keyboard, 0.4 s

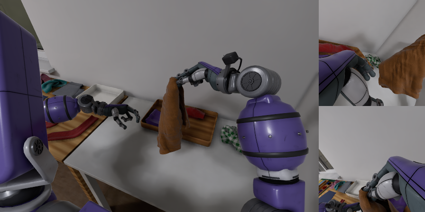R 50 256 454, -86 47 18, 16 -9 98, 0, tips 14 47 124, 25 49 125, 3 45 124, -10 44 55. L -140 497 529, 62 34 -71, -76 0 -66, 51, tips 15 -14 124, 24 -79 125, 6 -79 125, -10 -40 66. Base. Camera 1468, -2 61 79, 100 3 0

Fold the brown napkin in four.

R> a2 r1 s3 i1 q4 l3
